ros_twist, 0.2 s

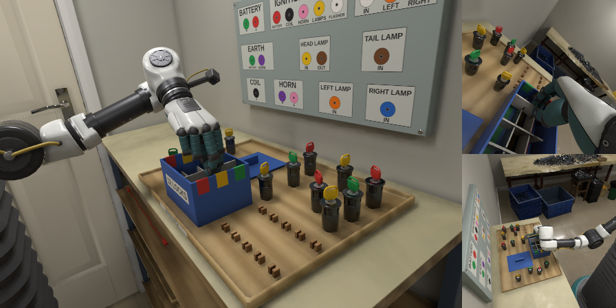R 530 -378 953, -2 -15 -99, 0 -99 15, 0, tips 15 40 124, 24 53 125, 7 52 125, -10 42 56, -22 42 50. Base. Camera 318 -825 1163, 47 81 -35, 84 -54 -11

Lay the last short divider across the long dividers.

twist: {linear: {x: -0.002, y: 0.004, z: -0.022}, angular: {x: -0.22, y: -0.01, z: 0.00}}
gripper: {position: 0.000}
thumb: {thumb_x: 0.000, thumb_y: 0.000, thumb_z: 0.000}
index: {index_x: 0.000, index_y: 0.000, index_z: 0.000}
middle: {middle_x: 0.000, middle_y: 0.000, middle_z: 0.000}
ring: {ring_x: 0.000, ring_y: 0.000, ring_z: 0.000}
little: {little_x: 0.000, little_y: 0.000, little_z: 0.000}
cmd_vel: {linear: {x: 0.000, y: 0.000}, angular: {z: 0.00}}
